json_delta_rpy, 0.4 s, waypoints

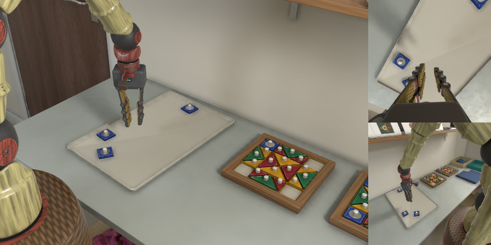R 499 233 89, 2 -1 -100, 74 -67 2, 24. Base. Camera -62 -757 832, 51 66 -56, 80 -61 1

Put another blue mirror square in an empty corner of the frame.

{"arm": {"position": {"x": -56.1, "y": 69.0, "z": -22.8}, "rotation": {"roll": 0.8, "pitch": 0.7, "yaw": -1.6}}, "base": {"forward": 0.3, "left": -0.1, "turn_left": 0.0}}
